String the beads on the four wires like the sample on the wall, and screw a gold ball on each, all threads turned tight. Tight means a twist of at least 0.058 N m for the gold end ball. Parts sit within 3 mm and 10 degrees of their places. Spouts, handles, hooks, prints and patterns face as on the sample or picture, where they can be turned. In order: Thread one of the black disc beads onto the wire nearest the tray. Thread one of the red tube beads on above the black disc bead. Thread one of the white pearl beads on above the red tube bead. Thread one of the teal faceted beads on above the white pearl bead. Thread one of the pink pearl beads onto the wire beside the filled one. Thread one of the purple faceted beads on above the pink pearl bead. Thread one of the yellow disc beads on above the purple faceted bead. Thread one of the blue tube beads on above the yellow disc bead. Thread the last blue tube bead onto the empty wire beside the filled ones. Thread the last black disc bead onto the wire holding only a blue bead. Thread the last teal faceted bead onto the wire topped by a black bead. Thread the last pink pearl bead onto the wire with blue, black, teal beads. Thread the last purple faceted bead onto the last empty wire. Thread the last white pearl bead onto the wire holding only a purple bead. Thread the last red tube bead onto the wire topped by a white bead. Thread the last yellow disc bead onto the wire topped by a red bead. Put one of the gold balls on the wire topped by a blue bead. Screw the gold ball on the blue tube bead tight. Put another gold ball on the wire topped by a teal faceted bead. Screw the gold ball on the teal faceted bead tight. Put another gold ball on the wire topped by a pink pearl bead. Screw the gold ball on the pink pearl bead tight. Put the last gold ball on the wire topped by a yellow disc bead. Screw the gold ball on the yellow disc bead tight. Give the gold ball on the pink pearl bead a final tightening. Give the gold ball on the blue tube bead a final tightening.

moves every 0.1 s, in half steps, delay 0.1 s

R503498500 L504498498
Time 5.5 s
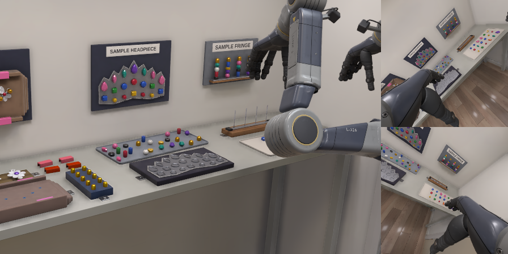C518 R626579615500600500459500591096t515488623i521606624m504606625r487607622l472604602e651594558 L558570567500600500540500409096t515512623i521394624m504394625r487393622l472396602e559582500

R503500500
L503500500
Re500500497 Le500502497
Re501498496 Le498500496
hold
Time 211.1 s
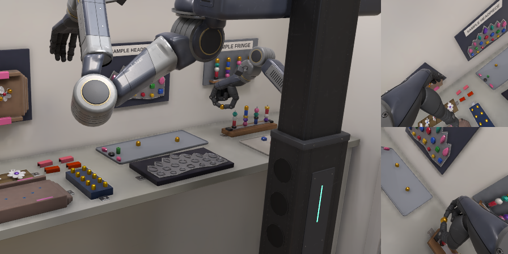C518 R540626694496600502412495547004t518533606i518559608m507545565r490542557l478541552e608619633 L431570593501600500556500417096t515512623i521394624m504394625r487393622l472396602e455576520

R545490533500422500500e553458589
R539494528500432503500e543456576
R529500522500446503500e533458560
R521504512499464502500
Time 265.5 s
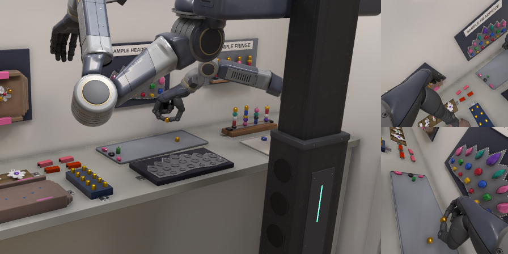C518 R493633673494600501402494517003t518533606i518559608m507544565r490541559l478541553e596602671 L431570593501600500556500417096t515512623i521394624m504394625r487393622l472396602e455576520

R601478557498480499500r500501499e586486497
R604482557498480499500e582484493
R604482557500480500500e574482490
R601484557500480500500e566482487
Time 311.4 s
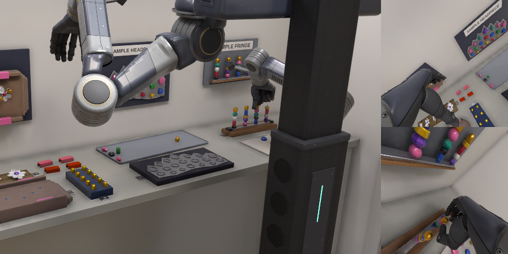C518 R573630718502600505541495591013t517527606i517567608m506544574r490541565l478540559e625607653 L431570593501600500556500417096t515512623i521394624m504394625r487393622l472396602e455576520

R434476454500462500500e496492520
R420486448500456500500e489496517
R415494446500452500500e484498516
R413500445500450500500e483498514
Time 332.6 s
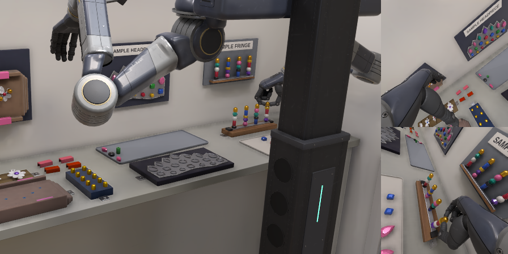C518 R583632727495600500402495517003t517533606i518559607m507543570r490540562l479539556e651577662 L431570593501600500556500417096t515512623i521394624m504394625r487393622l472396602e455576520

R503498497501582498500m500500497r500500497l500500498
R501498496502578501500e509522458
R501500496502576501500t501504498m500500497r500501497l500501498
R501498496500576500500
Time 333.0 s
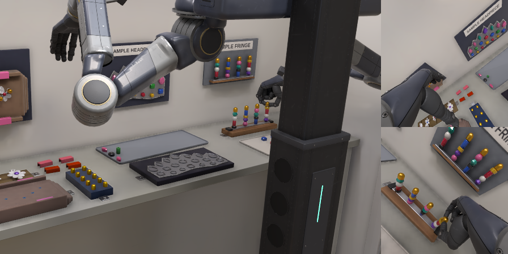C518 R584632727497600503430496571003t517534606i518559608m507543567r490540559l479539554e657579651 L431570593501600500556500417096t515512623i521394624m504394625r487393622l472396602e455576520

R500498497501578498500
R500498497501586498500i501493497m500501498r499501499l500501498
R500498497501600498500
R500498497501608498500t501503499i501496498r500501499l500500499
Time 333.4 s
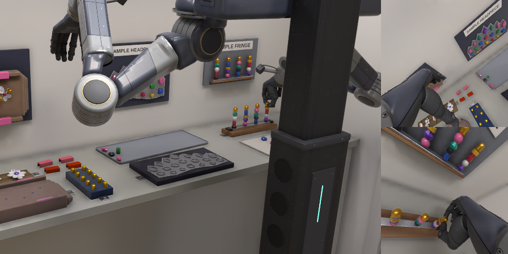C518 R584632726499600504486496599003t518533606i518559608m507544564r490541557l478541552e650591647 L431570593501600500556500417096t515512623i521394624m504394625r487393622l472396602e455576520

R500498497501596498500t500501500i500499500m500499501r501500500l500499501e417544548
R500500497501574498500t500499500i500501500r501499501
R501500498500540497500t500497501i500503500
R501500498500512497500t500496499i499504499
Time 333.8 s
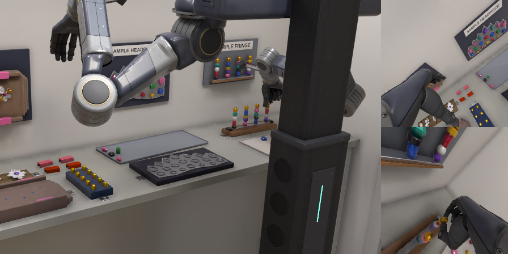C518 R584631726502600505548495588004t517532606i518560609m507543564r491541557l478540552e634602655 L431570593501600500556500417096t515512623i521394624m504394625r487393622l472396602e455576520

Rt500495499i499506499m500500501r500500501l501500501
Rt500496500m500500505r499499502l501499502
R501500498500492500500t500499500m500500506r499501505l501499505
R503500500500464500500m500500506r499500504e532490480
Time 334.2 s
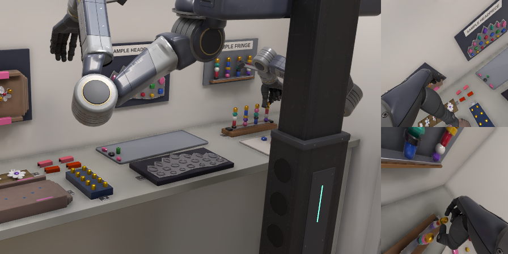C518 R584631726503600505549495587012t517527606i517566607m507543567r490540559l479539554e632602656 L431570593501600500556500417096t515512623i521394624m504394625r487393622l472396602e455576520

R503498500500434500500m500501505r500500503
R503498500500406500500r500500502l500500502e576460454
R500498500499392502500r500500502l500500502
R501498498499402502500r500500502
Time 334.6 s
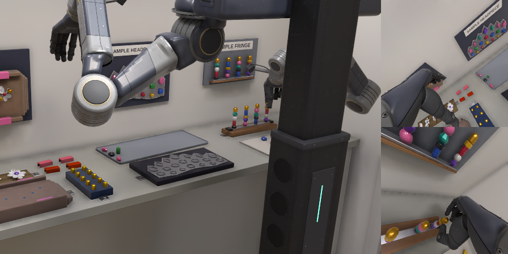C518 R584632726501600505494495600012t517528606i517567607m507544573r490540564l479539558e643597649 L431570593501600500556500417096t515512623i521394624m504394625r487393622l472396602e455576520

R502498501500414503500m499500501r500500502
R500500503500418503500t500505500i500495500
R502498501500422503500
R502496501502426501500
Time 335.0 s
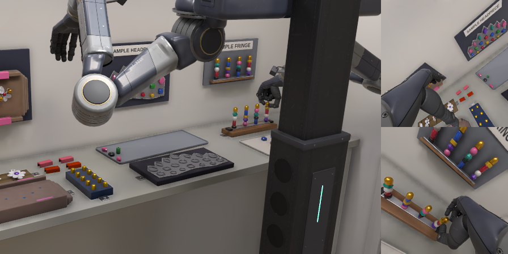C518 R584632726498600503434496575009t517530606i517565608m506544574r490540566l479539559e656582649 L431570593501600500556500417096t515512623i521394624m504394625r487393622l472396602e455576520

R500496500502424501500i500495500
R498498499500416503500t500500501i500495500
R496498499499408502500t500496500i501495500
R496500499500410500500t500499499i500498498e456484573
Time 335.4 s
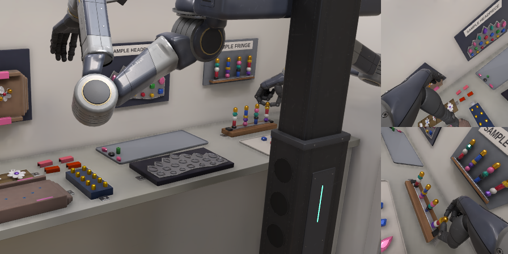C518 R584632727496600501403496523005t517532607i518561609m506544574r490540566l479539559e654578657 L431570593501600500556500417096t515512623i521394624m504394625r487393622l472396602e455576520

R498498499502418501500t501502498i501497497m500500498r500500498l500500499
R501496498502464501500t501506498i501496497m500500497r500500497l501500497
R503498497500528500500
R504498495500568500500t500506498i501494498m500500497r500500497e541512443
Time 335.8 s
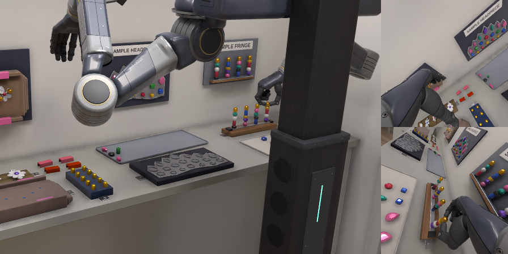C518 R583632727495600499401495485004t518532606i519559607m506544572r490540564l479539558e646575669 L431570593501600500556499417096t515512623i521394624m504394625r487393622l472396602e455576520

R504498495500584500500m500500497r500500497l501500497
R503498497500588500500m500500497
R503500497500584500500m500500497r500500497
R501500496501578498500m500500497r500501497l500500498e513516456
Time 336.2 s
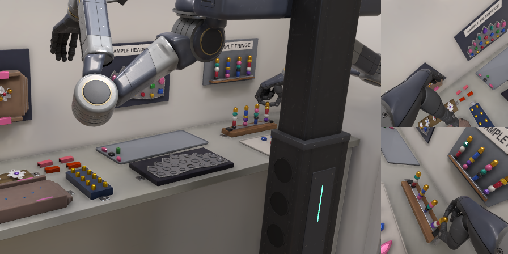C518 R584632727496600501411496545003t517533606i519559608m506544568r490540561l479539554e655577656 L431570593501600500556500417096t515512623i521394624m504394625r487393622l472396602e455576520

R501500496501576498500
R501498496502578501500m501500497r500501498l500501498e486544473
R500498494502580501500
R500498497503584500500m500501497r499501498l500501499
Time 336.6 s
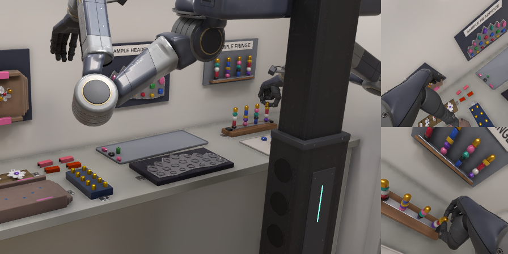C518 R584632726498600503451496587003t517534606i519560608m506544565r491541558l479540552e656583648 L431570593501600500556500417096t515512623i521394624m504394625r487393622l472396602e455576520

R500498497501596498500
R500498497501608498500t501503499i501495498e415566535
R500498497501600498500t500501499i500498499m500500501r500500501
R500500497503580497500t500499500i500501500m501499501r501499501
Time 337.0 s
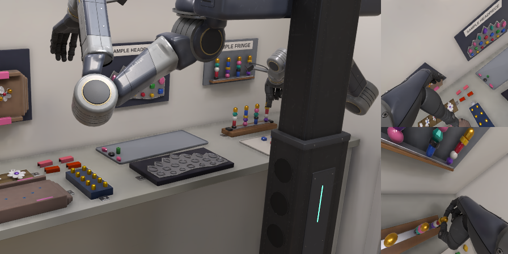C518 R584632726501600504522496597004t517533606i519559608m506545563r490541556l479540552e642598650 L431570593501600500556500417096t515512623i521394624m504394625r487393622l472396602e455576520

R500500497501546498500t500498500i500502500
Rt500496500i500503500
Rt500495501i500504500
Rt500496500i499505500m499499505r499500503l500500503
